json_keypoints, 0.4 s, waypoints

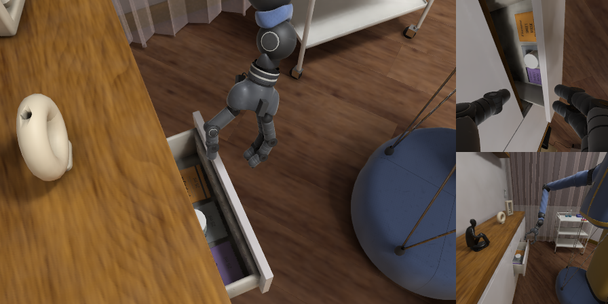R 662 -129 266, 46 43 -78, -88 11 -46, 74, tips 0 -49 176, 15 48 178, -15 48 178. Camera 766 289 1127, -10 -44 -89, -97 26 -2
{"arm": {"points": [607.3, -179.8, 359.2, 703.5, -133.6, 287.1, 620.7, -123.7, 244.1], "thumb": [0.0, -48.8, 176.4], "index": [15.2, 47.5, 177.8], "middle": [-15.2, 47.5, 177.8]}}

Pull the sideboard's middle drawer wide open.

{"arm": {"points": [625.4, -153.3, 299.5, 704.3, -104.8, 218.2, 655.1, -99.1, 192.9], "thumb": [0.0, -28.3, 176.4], "index": [15.2, 27.2, 177.9], "middle": [-15.2, 27.2, 177.9]}}
